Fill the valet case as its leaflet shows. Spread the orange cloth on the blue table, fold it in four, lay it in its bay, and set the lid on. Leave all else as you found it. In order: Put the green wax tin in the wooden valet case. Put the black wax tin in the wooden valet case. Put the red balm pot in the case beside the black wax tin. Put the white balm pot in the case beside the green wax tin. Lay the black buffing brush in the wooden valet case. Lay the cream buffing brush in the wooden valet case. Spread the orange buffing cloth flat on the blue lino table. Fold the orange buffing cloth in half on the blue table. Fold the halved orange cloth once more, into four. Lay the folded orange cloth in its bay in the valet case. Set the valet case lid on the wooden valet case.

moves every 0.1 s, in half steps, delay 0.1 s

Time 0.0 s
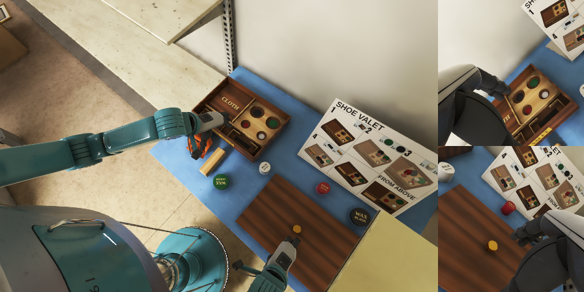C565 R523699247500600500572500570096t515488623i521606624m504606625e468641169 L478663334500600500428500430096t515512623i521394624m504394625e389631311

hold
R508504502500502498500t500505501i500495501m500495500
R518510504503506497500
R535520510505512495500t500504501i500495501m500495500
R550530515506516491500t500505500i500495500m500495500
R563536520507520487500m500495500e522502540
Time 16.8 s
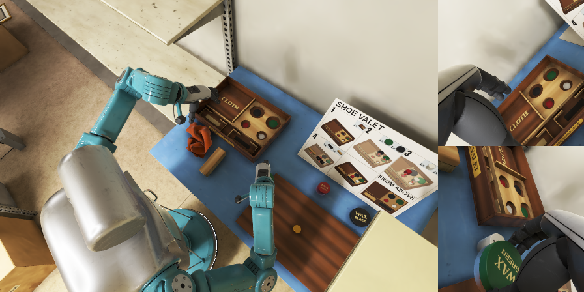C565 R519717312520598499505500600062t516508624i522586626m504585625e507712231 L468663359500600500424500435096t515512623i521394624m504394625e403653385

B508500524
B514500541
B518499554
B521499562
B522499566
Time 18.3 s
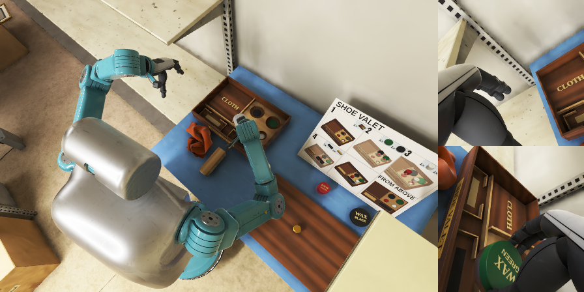C565 R501717367519598507469500595062t516508624i522586626m504585625e520712287 L436663391500600500453500412096t515512623i521394624m504394625e367653392

Ri499491499
hold
hold
R502500500
R514506509500502500500
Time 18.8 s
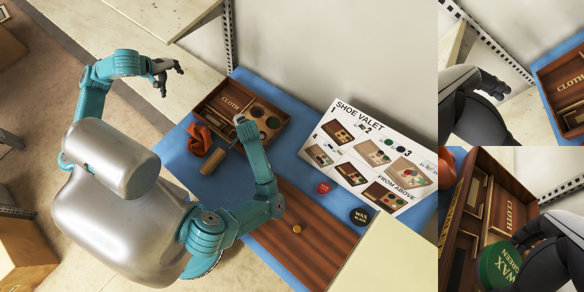C565 R501717367519598507468500595062t516508624i521586625m504585625e520712287 L436663392500600500453500412096t515512623i521394624m504394625e367653392

R533512519
R556522535500504500500
R574528545500506500500
R587534552500508500500
R593534555500508498500
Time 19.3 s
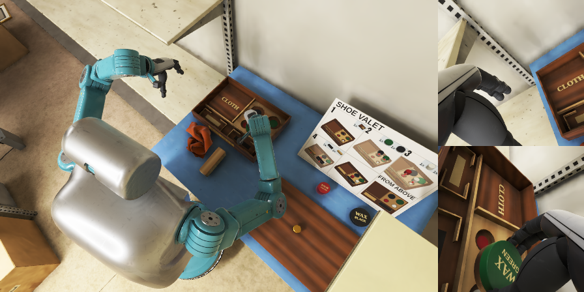C565 R517724376519598505473500596062t516508624i521586625m504585625e522710289 L436663392500600500453500412096t515512623i521394624m504394625e367653392

R589534554500508498500
R579530550502508498500
R561524538
R542516525502504498500
R520506512
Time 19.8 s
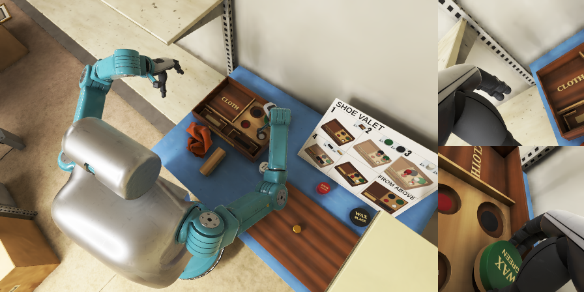C565 R535731387519598504478500598062t516508624i521586625m504585625e522705295 L436663392500600500453500412096t515512623i521394624m504394625e367653392

R507500504
R500500500500500500500
R500500500
hold
R500502500
R500506498498500498500
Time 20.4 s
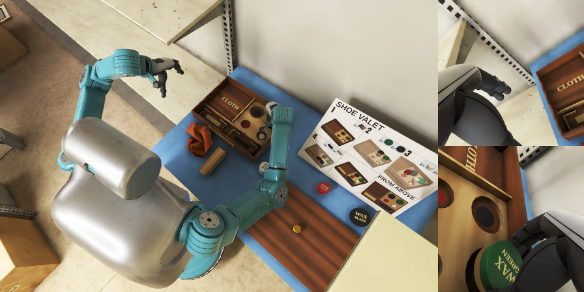C565 R536731387519598504479500598062t516508624i521586625m504585625e522704296 L436663392500600500453500412096t515512623i521394624m504394625e367653392

R500510498
R500510498498500498500
R500512498498500498500
R500510500
R498510500
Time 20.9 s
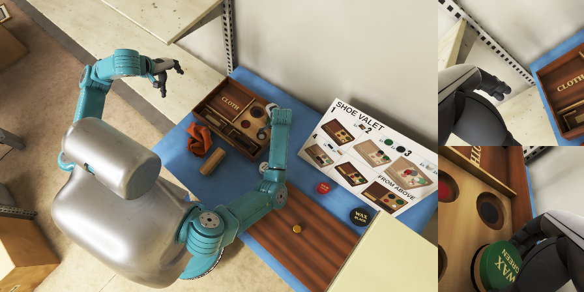C565 R536734387521598503479502598062t516508624i521586625m504585625e522705295 L436663392500600500453500412096t515512623i521394624m504394625e367653392

R498510500
R500510500
R500510500
R500508500
hold
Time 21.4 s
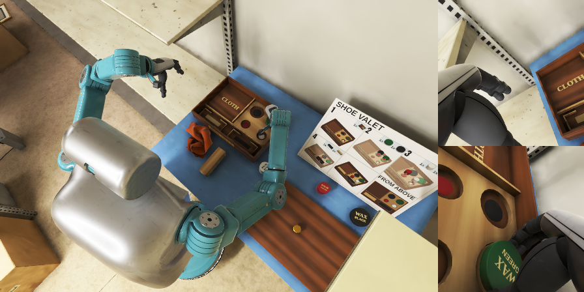C565 R536736387521598503479501598062t516508624i521586625m504585625e521706295 L436663392500600500453500412096t515512623i521394624m504394625e367653392

hold
Rt500511499i500494500m501496499
Rt500504500i500498500m500499500
R500502500t500499500i500501500m500501500
Rt500499500i500502500m500502500
Rt500499500i500503500m500502500
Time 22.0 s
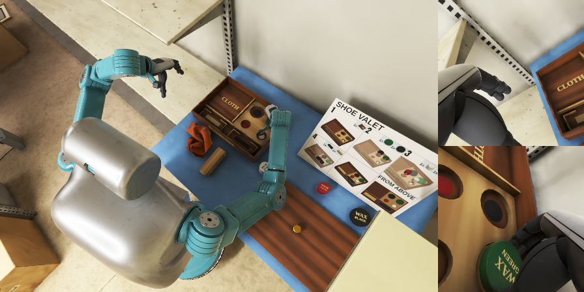C565 R536736387521598504479501598064t515506624i521586625m504585625e521706295 L436663392500600500453500412096t515512623i521394624m504394625e367653392

R500500500t500498500i500503500m500503500
R500486500t500495500i500506500m500506500
R500466500i500507500
R500444500i500504500
R500432500i500501500
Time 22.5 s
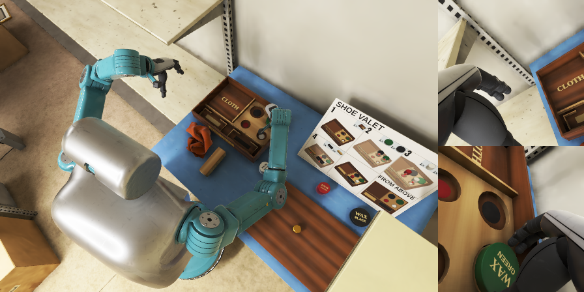C565 R536732387521598503479502598076t515501624i521594625m504592625e522704296 L436663392500600500453500412096t515512623i521394624m504394625e367653392

R500440500i500499500
R502454500
R502476500
R500492500
hold
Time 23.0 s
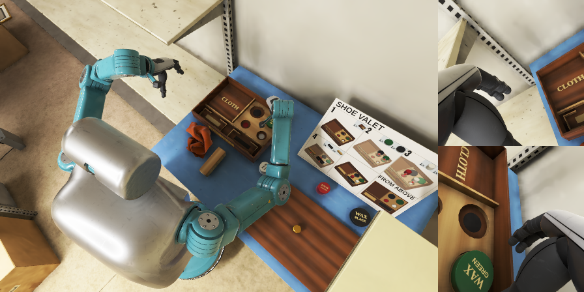C565 R536720387521598503479502598077t515500624i521593625m504592625e524700298 L436663392500600500453500412096t515512623i521394624m504394625e367653392

hold
R503500486502506500500t500497500i500503500m500504500
R504500470502514500500
R509500449503524503500
R510500433505530503500
R513500421507534504500
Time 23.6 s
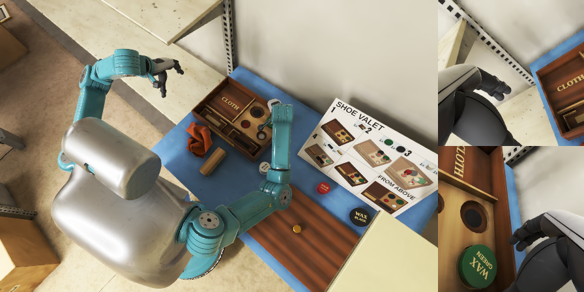C565 R537720381521598503488500599083t515497624i521596625m504596625e525703292 L436663392500600500453500412096t515512623i521394624m504394625e367653392

R512500417507538504500
R512502415505540503500
R512502417505538505500
R514500415505538505500
R514500415505540503500
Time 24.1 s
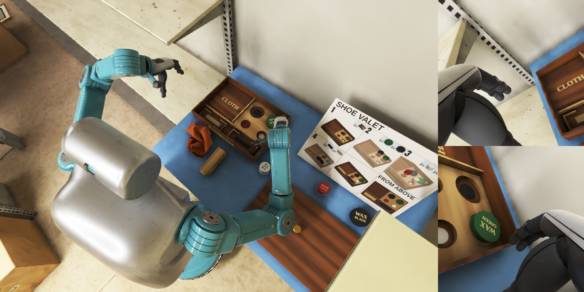C565 R541720357518598503525493597084t515497624i521596625m504596625e527712269 L436663392500600500453500412096t515512623i521394624m504394625e367653392

R514500415505540503500e487520436
R512502415505538503500
R514502415505538505500
R514502415505540505500
R515502413505540503500
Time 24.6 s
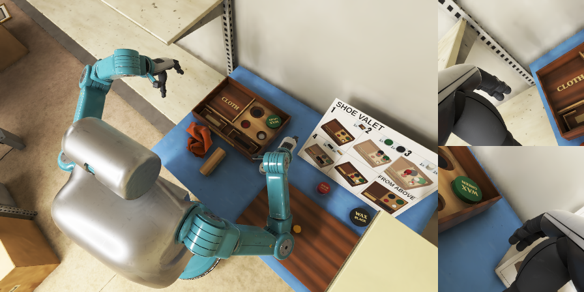C565 R544720335516599503557488581084t515497624i521596625m504596625e523716252 L436663392500600500453500412096t515512623i521394624m504394625e367653392

R515502413505540503500
R514502415505540503500
R516502417505540505500
R520502418505540505500
R523504423505540505500
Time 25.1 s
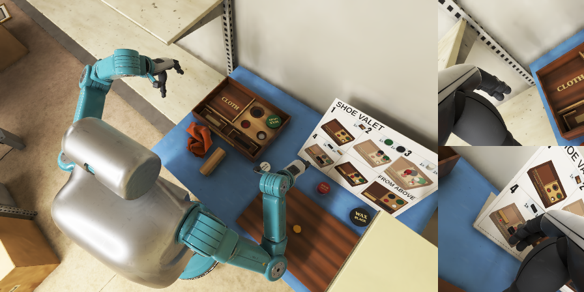C565 R548720313513599504583486555084t515497624i521596625m504596625e514719237 L436663392500600500453500412096t515512623i521394624m504394625e367653392

R530506429505538503500
R534506436505538503500
R539508441505540503500
R545508444505540503500
R549508451507540504500
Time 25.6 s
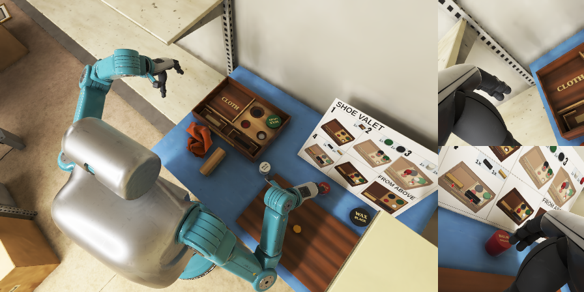C565 R556721295512599506597487522084t515497624i521596625m504596625e507722233 L436663392500600500453500412096t515512623i521394624m504394625e367653392

R554508456507540504500
R561510462505538503500
R566512467505538503500
R571512474505540503500
R574512479505540503500e531490527
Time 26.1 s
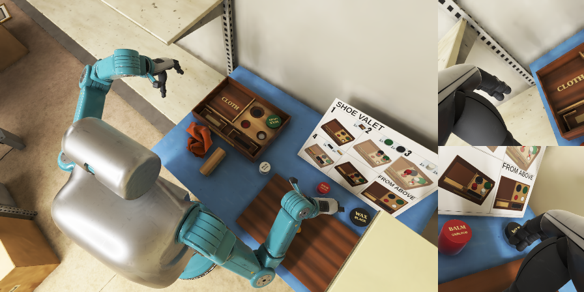C565 R572724285511599509599491486084t515497624i521596625m504596625e510722238 L436663392500600500453500412096t515512623i521394624m504394625e367653392

R580514482505538503500e537486528
R583514485508538502500e538484535
R585514488508538502500
R585512488506538501500
R579512486506536501500
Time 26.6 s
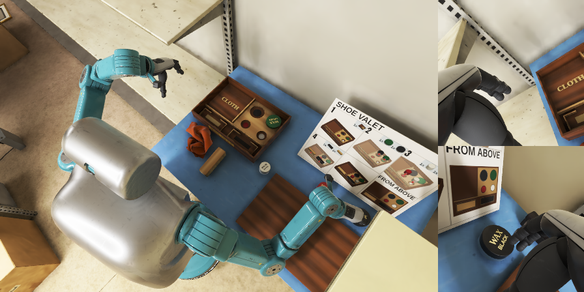C565 R593727281510599511587496452084t515497624i521596625m504596625e520717247 L436663392500600500453500412096t515512623i521394624m504394625e367653392

R572512489506534501500
R555510491504526501500
R538504496502516498500
R519502498502508498500
hold
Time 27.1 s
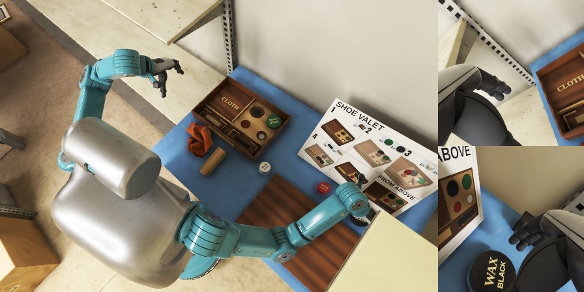C565 R608730278511599512574500433084t515497624i521596625m504596625e526713254 L436663392500600500453500412096t515512623i521394624m504394625e367653392

hold
hold
R498516500
R498532498
R498540498
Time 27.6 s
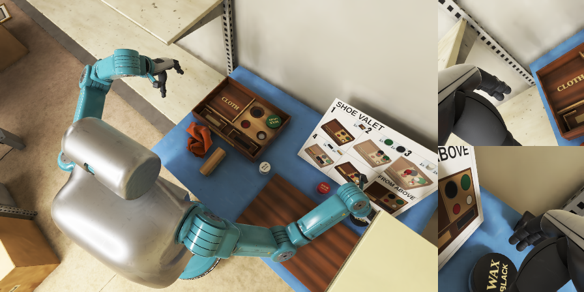C565 R608732278512598513574500432084t515497624i521596625m504596625e526713255 L436663392500600500453500412096t515512623i521394624m504394625e367653392

R500534500
R500520500
R500508500
hold
Rt500504500i500496500m500497500
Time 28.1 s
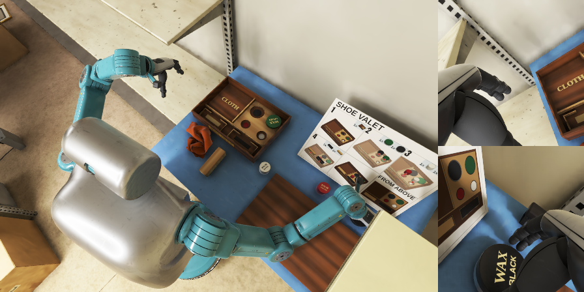C565 R608738278512598513574500432084t515497624i521596625m504596625e524715254 L436663392500600500453500412096t515512623i521394624m504394625e367653392

Rt500510500i500490500m500492500
Rt500513500i500487500m500488500
Rt500506500i500494500m500488500
Rt500499500m500495500
Rt500503501i500497501m500501500
Rt500511500i500494500m500500499
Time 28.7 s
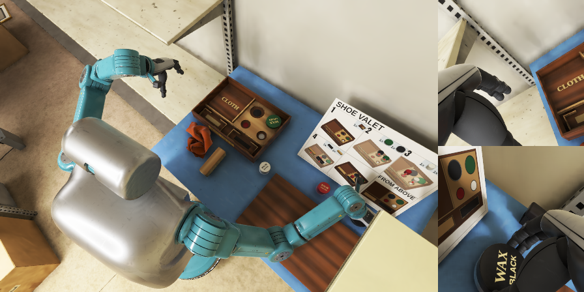C565 R608738278512598513574500432066t515505624i521586625m504585625e524715254 L436663392500600500453500412096t515512623i521394624m504394625e367653392

Rt500516500i500492500m500498500
Rt500516499i500491499m500495499
Rt501514499
hold
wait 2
R500482500
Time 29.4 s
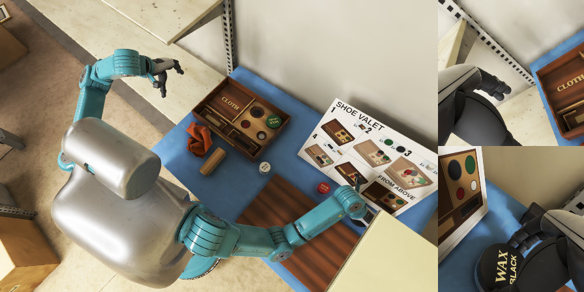C565 R608738278512598513574500432063t515507624i521585625m504585625e524715254 L436663392500600500453500412096t515512623i521394624m504394625e367653392

R497462503
R488440518500498500500
R473432539500494500500e516484510
R456442562500490500500
R442460582500486500500
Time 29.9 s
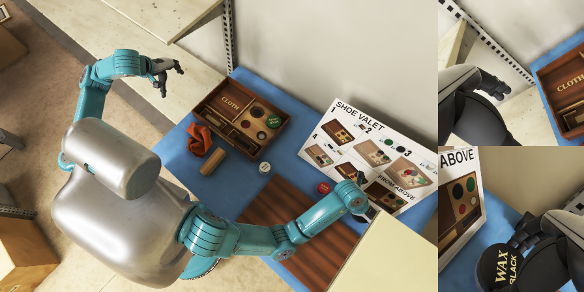C565 R605727282512598513575500434063t515507624i521585625m504585625e526713256 L436663392500600500453500412096t515512623i521394624m504394625e367653392

R436470590500486502500
R435470592500486502500
R437472593500484500500e479514579
R437472591500484500500e450524618
R435472592500486502500e436518634
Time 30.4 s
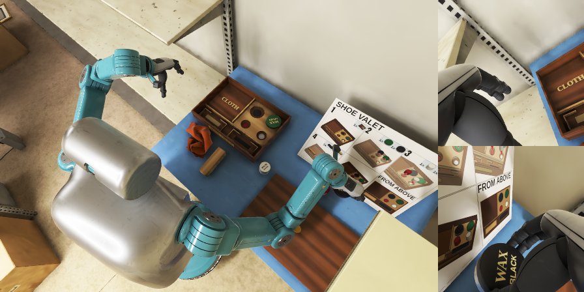C565 R588717307510598514583499445063t515507624i521585625m504585625e521716275 L436663391500600500453500412096t515512623i521394624m504394625e367653392

R433470592500486502500e437502619
R435474592500486500500e442494598
R435478592500486500500e446490580
R435484594500484500500e451488567
R435488594500484500500e455486556
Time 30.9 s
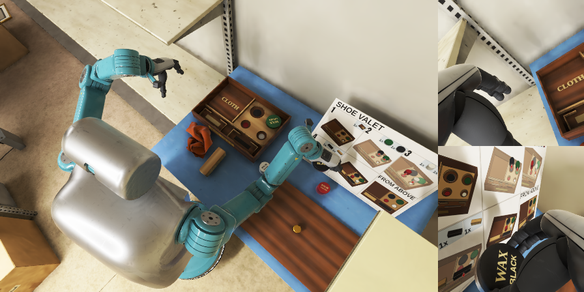C565 R570711331508599515590500456063t515507624i521585625m504585625e506715300 L436663392500600500453500412096t515512623i521394624m504394625e367653392

R435492594500486500500
R433496592500486500500
R433502592500484500500
R435506594502484500500e480486526
R435510594502484500500e496484518
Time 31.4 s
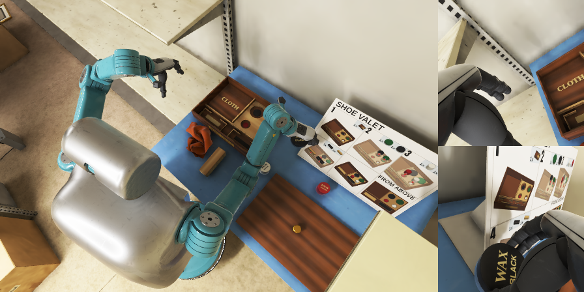C565 R554710353506599516595499468063t515507624i521585625m504585625e497712310 L436663392500600500453500412096t515512623i521394624m504394625e367653392

R435514592500484502500e502482517
R435516592500484502500e504476519
R435518592502486500500e506472522
R435518592502486500500e505464526
R433518592502484502500e502458531
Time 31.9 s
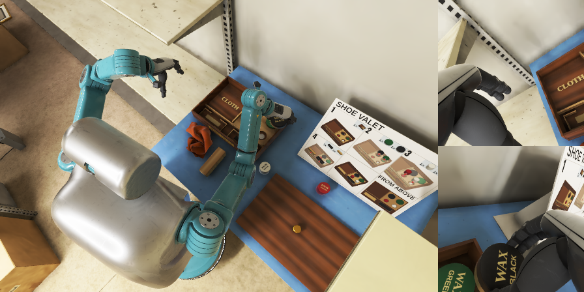C565 R535714381504599516598499482063t515507624i521585625m504585625e497704317 L436663392500600500453500412096t515512623i521394624m504394625e367653392

R435520592502484502500e497452534
R438526587502484500500e492450535
R452548570502488500500e493462525
R468566546e497478514
R485566523502496502500e503494503
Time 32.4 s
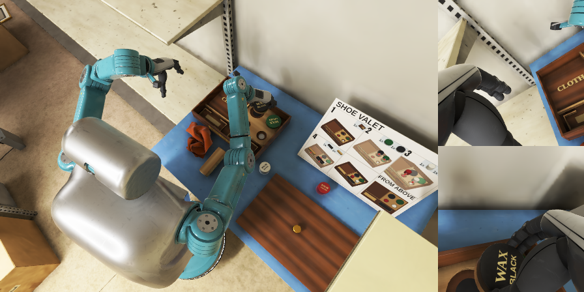C565 R521720401502599516600499494063t515507624i521585625m504585625e496694324 L436663392500600500453500412096t515512623i521394624m504394625e367653392

R496548509502498502500e507502495
R500526500e507504495
hold
hold
hold
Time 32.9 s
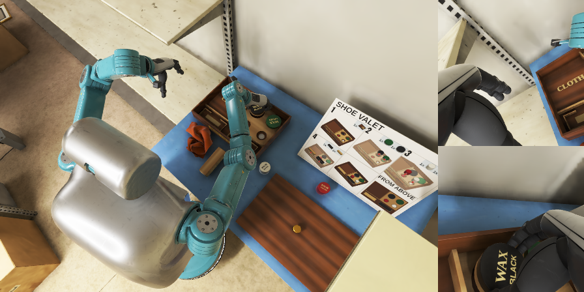C565 R519731404501599517600500495063t515507624i521585625m504585625e496693324 L436663392500600500453500412096t515512623i521394624m504394625e367653392

R502502498
R500506498500500502500
R500510498501500504500e507498497
R500510498501500504500e511496496
R500508498e509498498
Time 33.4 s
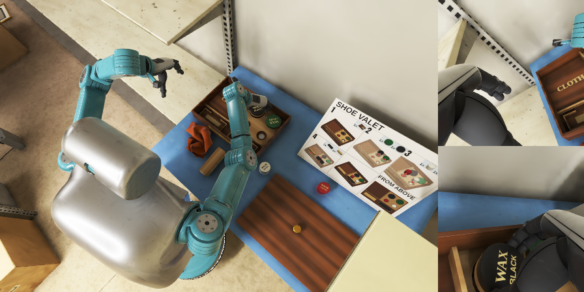C565 R519733403499598517600502495063t515507624i521585625m504585625e498693323 L436663392500600500453500412096t515512623i521394624m504394625e367653392

R498510500500500502500
R500510500
R500512500
R500512500
R500510500
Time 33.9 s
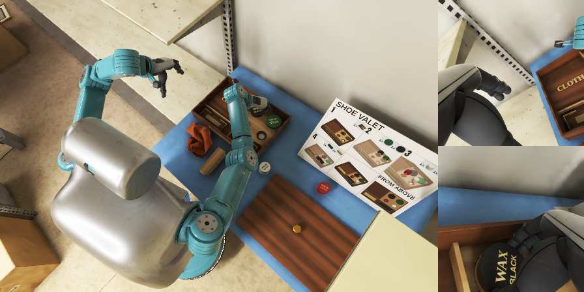C565 R519736403498599517600503495063t515507624i521585625m504585625e497694323 L436663392500600500453500412096t515512623i521394624m504394625e367653392

R500506500t502514499i499491500m501496500
hold
R500504500
hold
R500500500500500500500
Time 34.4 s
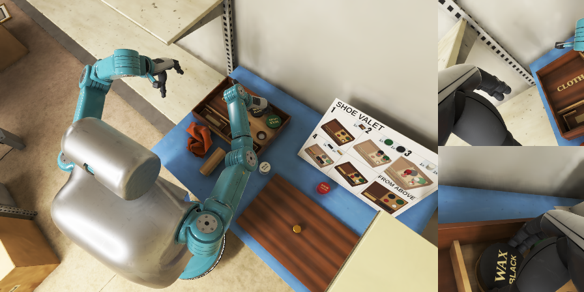C565 R519736403499599517600502495062t517508624i521585625m504585625e497694323 L436663392500600500453500412096t515512623i521394624m504394625e367653392

hold
hold
Rt499514499
hold
hold
